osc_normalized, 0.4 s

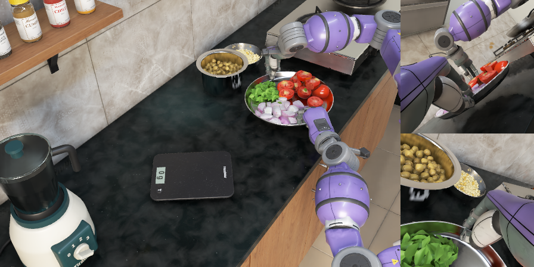R 356 -588 61, 0 0 -100, 8 -100 0, 0, tips 15 42 123, 21 53 126, 5 54 125, -12 55 122. L 314 -328 65, 5 -71 -71, -5 70 -71, 0, tips 15 -43 124, 22 -53 126, 4 -54 124, -13 -54 122. Camera 704 558 874, -6 -74 -67, -99 13 -5

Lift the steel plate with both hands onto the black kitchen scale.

[0.406, 0.399, -0.003, -0.003, 0.005, 0.276, 1.00, 0.000, 0.000, 0.000, 0.000, 0.000, 0.000, 0.000, 0.000, 0.000, 0.000, 0.000, 0.000, 0.143, 0.333, 0.003, 0.002, -0.007, 0.275, 1.00, 0.000, 0.000, 0.000, 0.000, 0.000, 0.000, 0.000, 0.000, 0.000, 0.000, 0.000, 0.000]
